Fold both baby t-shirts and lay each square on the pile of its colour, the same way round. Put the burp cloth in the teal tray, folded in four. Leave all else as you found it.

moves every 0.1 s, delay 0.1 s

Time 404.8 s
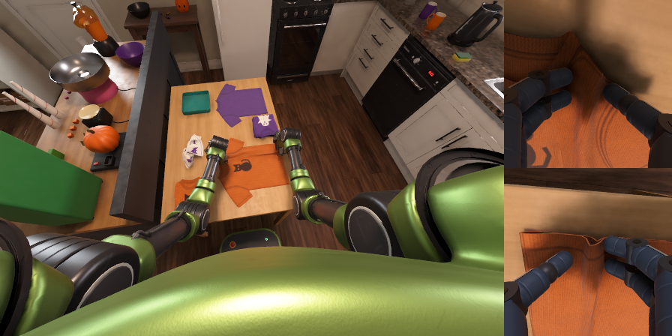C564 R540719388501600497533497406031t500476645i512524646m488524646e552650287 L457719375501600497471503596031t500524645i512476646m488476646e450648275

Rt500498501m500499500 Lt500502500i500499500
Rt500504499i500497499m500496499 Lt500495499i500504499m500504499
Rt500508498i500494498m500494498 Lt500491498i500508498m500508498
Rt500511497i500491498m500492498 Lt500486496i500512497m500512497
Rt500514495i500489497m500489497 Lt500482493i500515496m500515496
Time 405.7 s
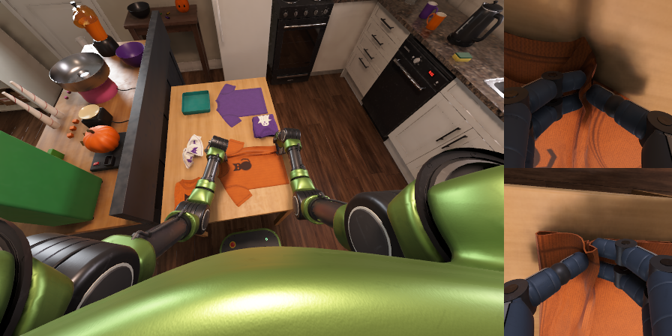C564 R540719387501600497533496406000t500493640i512511643m488510643e552650287 L457720374501600497471503596000t500507640i512490643m488490643e450648275

Rt500500502i500499501m500499501 Lt500500502i500501501m500502501
Rt500499502
Rt500501500i500498500m500498500 Lt500498500i500502500m500503500
Rt500504499i500495499m500495499 Lt500498500i500503500
Rt500506498i500495499m500495499 Lt500497499m500504499
Rt500508497i500493498m500493498 Lt500494498i500506498m500506498
Rt500511495i500491497m500490496 Lt500491496i500508497m500508497
Rt500513493i500489495m500488495 Lt500487494i500511495m500511495
Rt500516491i500487494m500486493 Lt500484492i500513494m500514494
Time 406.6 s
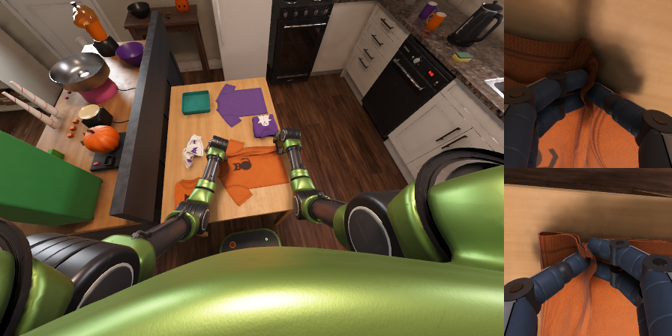C564 R540719387501600497533496406000t500494642i512507644m488508644e552650287 L457720374501600497471503596000t500507642i512492645m488491645e450648275

Rt500520488i500484492m500483491 Lt500480488i500517491m500518491
Rt500520488i500484492m500482491 Lt500479487i500518491m500519491
Rt500520488i500484492
hold
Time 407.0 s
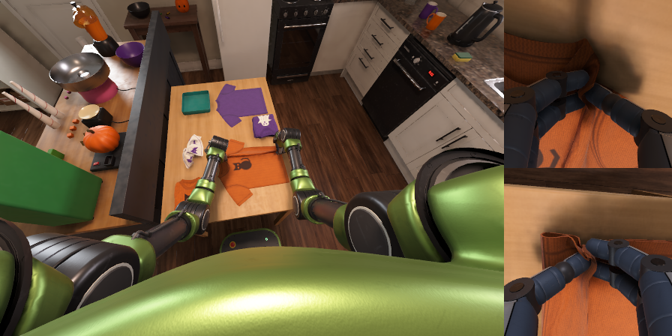C564 R540719387501600497533496406000t500494642i512506644m488507644e552650287 L457720374501600497471503596000t500506642i512493644m488492645e450648275

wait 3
R500492499 L500492499
R500484499 L500484499
R500473500 L500473500i500518491
R499465501 L499465500
R499460501 L499461501
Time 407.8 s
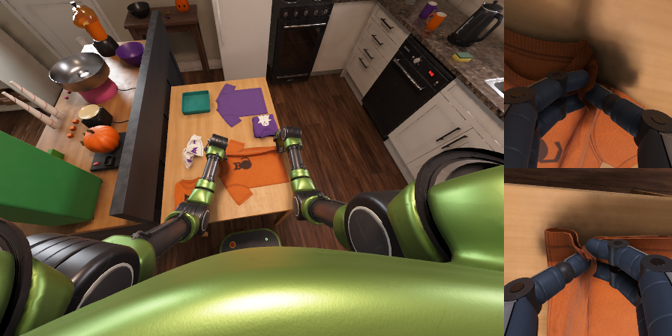C564 R540714387501600497533497406000t500494642i512506644m488507644e552650286 L458714374501600497471503596000t500506642i512493644m488492645e450648274

R499459502 L499460501
R499459503 L499460503
R499460505 L499459505
R499460507 L498460507
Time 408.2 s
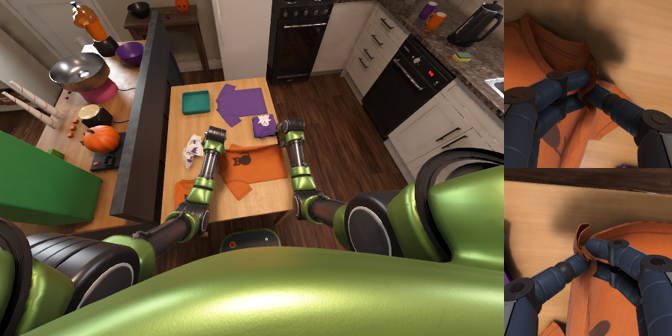C564 R540700389501600497533497406000t500494642i512506644m488507644e551650288 L457700375501600497471503596000t500506642i512493644m488492645e450648275

R499461508 L498460508
R498460509 L498461509
R498461510 L498461510
R498461511 L498461511
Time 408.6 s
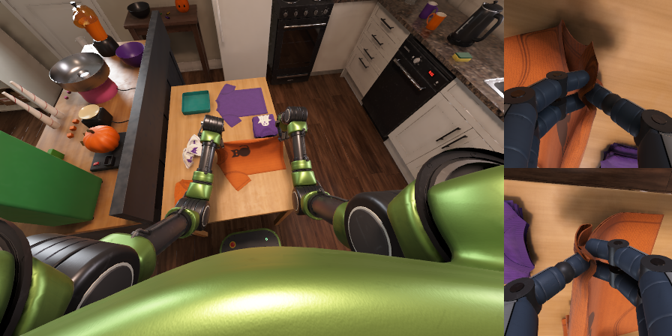C564 R539686392501600497533497406000t500494642i512506644m488507644e551647293 L457686379501600497471503596000t500506642i512493644m488492645e450646280

R498461512 L498461511
R498461512 L498461512
R498462512 L497461513
R497462513 L497462513
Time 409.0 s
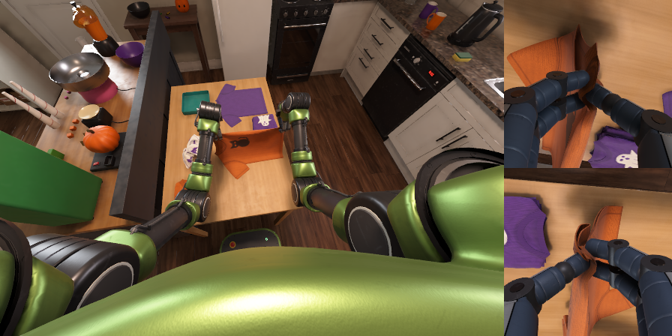C564 R539673396501600497533497406000t500494642i512506644m488507644e550644300 L456673383501600497471503596000t500506642i512493644m488492645e451642287

R497462513 L497462513
R497462514501500501500 L498462514501500500500
R497462515502500501500 L498463514502500501500
R497463516503500501500 L497463515
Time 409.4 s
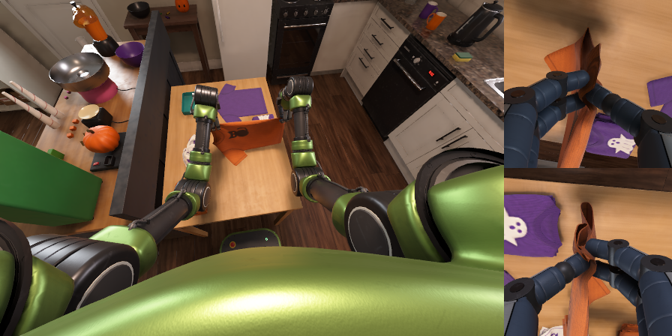C564 R538661400501600497533497406000t500494642i512506644m488507644e550640306 L455661387501600497471503596000t500506642i512493644m488492645e451638292

R497463516503500500500 L497464516503500501500
R497464517504500500500 L496464518504500500500
R497465517504500500500 L497465518504500500500
R497467517504500501500 L496467517504500500500
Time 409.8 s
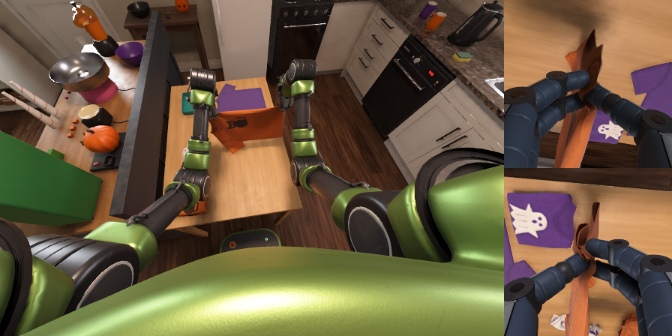C564 R537647407500600501533501406000t500494642i512506644m488507644e549633315 L454648394500600501471499596000t500506642i512493644m488492645e451631301

R497469517504500501500 L497469516504500501500
R497474514504500501500 L497475513504500501500
R498481510 L498481510
R499489505502500500500 L498489505502500500500
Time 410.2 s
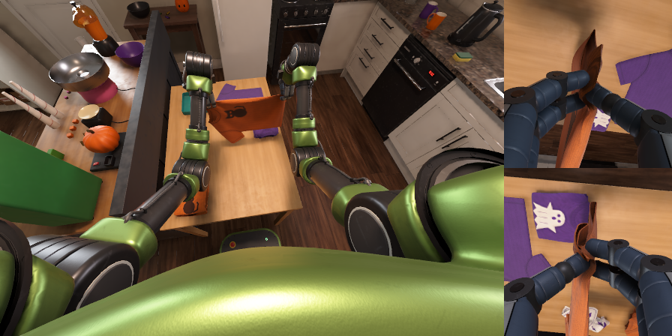C564 R536637413499600506533506406000t500494642i512506644m488507644e548628321 L453638400499600505471495596000t500506642i512493644m488492645e452626306

hold
hold
hold
hold
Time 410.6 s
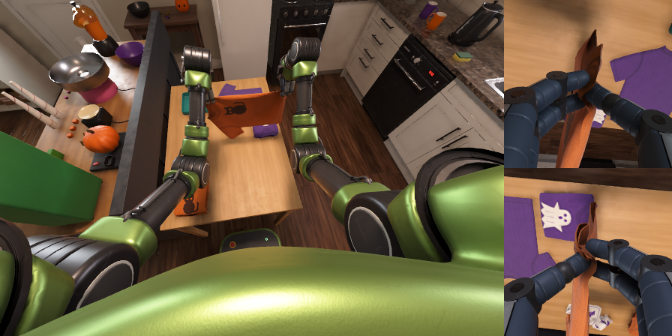C564 R536636415499600507533507406000t500494642i512506644m488507644e548628321 L453636401499600507471493595000t500506642i512493644m488492645e452625306

hold
hold
hold
hold
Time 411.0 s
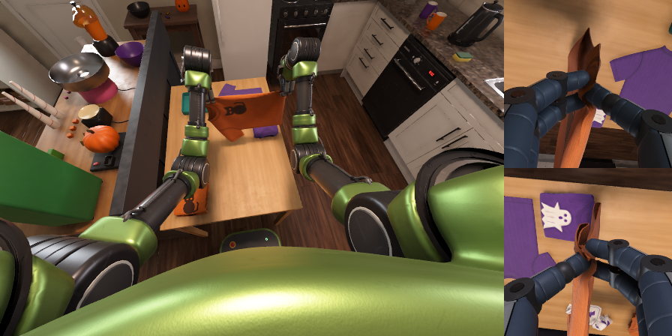C564 R536636415499600507533507406000t500494642i512506644m488507644e548628321 L453636401499600507471493595000t500506642i512493644m488492645e451625306

hold
hold
L500499499
hold
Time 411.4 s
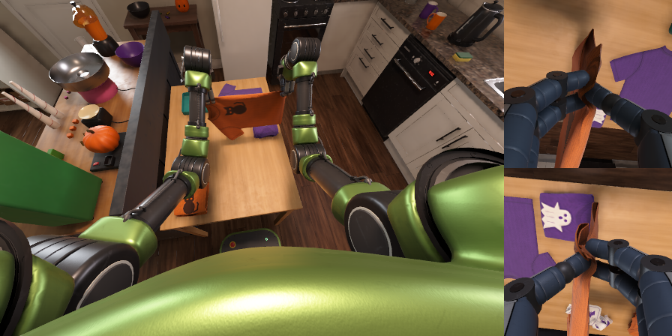C564 R536636415499600507533507406000t500494642i512506644m488507644e548628321 L453636401499600507471493595000t500506642i512493644m488492645e451625306

hold
hold
hold
hold
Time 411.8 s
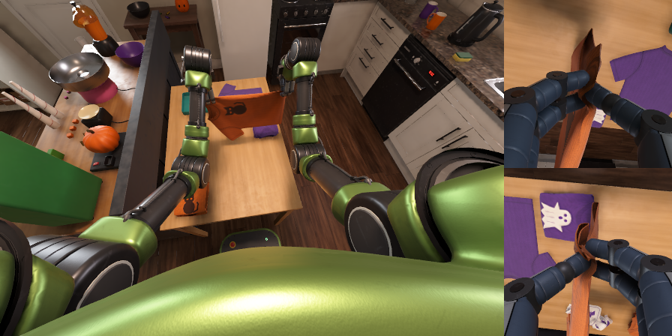C564 R536636415499600507533507406000t500494642i512506644m488507644e548628321 L453636401499600507471493595000t500506642i512493644m488492645e452625306

hold
hold
R500503493 L500503493
R501507486 L501508486
R502514478 L502514477
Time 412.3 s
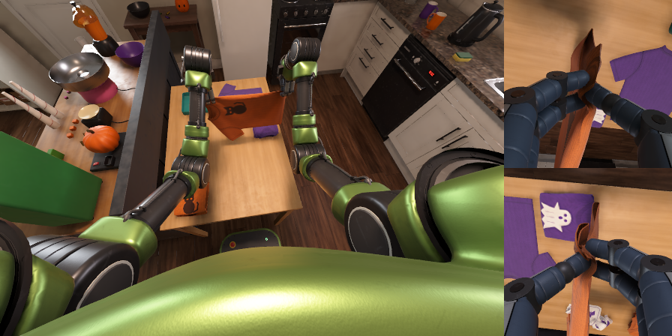C564 R536636414499600507533507406000t500494642i512506644m488507644e548629320 L453637400499600507471494595000t500506642i512493644m488492645e452627305

R503518472 L503518472
R503521469 L503521469
R503522468 L503522469
R503523469 L503523470
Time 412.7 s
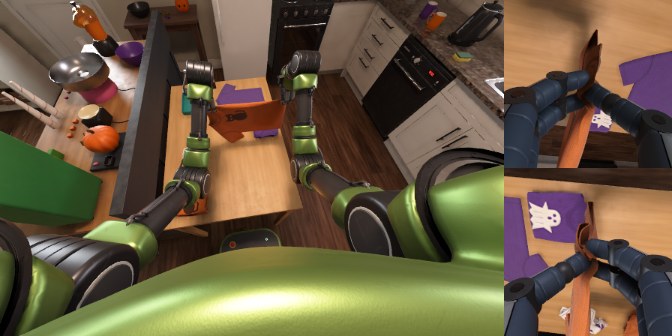C564 R537643405499600507533507406000t500494642i512506644m488507644e549637311 L454643392499600507471493595000t500506642i512493644m488492645e452635296

R503524470 L503524470
R504525471 L503525471
R504525472 L503525471
R503525472 L503526472501500500500
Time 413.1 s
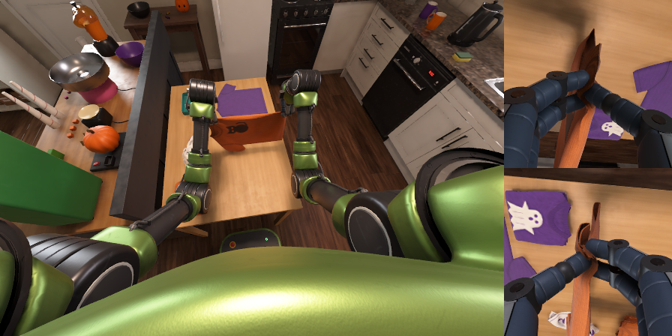C564 R538650396499600507533507406000t500494642i512506644m488507644e550643302 L455651383499600507471493595000t500506642i512493644m488492645e451640288

R503526472501500500500 L503526472
R503527472 L503527472
R503527472502500500500 L503527473501500500500
R503526473 L503528473501500500500
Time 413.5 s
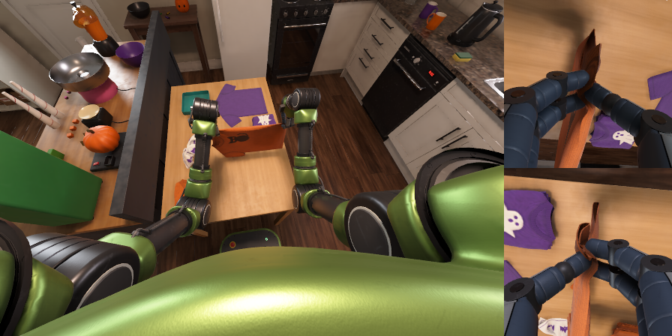C564 R539661386499600508533508406000t500494642i512506644m488507644e552650287 L457661372499600508471492595000t500506642i512493644m488492645e451648274

R503527473502500500500 L503527473502500501500
R503527474 L502527473502500501500
R503528473502500501500 L502527473502500500500
R503527473502500501500 L503527473502500500500
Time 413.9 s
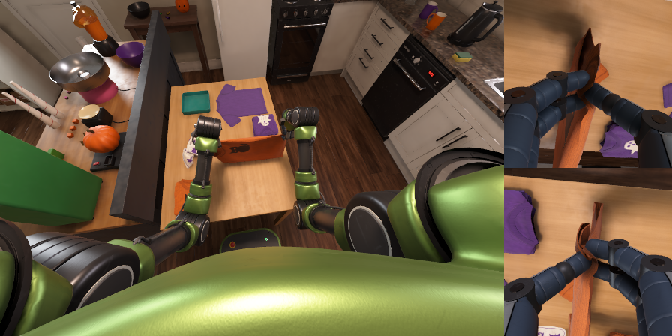C564 R541671377499599510533510406000t500494642i512506644m488507644e553653274 L458671364498599510471490595000t500506642i512493644m488492645e449652262

R503527473502500501500 L503527473502500500500
R503527473502500500500 L503527473502500500500
R503527473502500500500 L503527473502500500500
R503527473502500500500 L503527472502500500500
